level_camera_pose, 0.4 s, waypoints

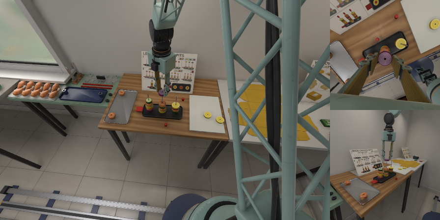R -17 570 613, 0 100 0, 74 0 -67, 49. Camera 786, 0 78 63, 100 0 0
R496643403500600500574500433049

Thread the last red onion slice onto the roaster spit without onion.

R495648403500600500574500433045
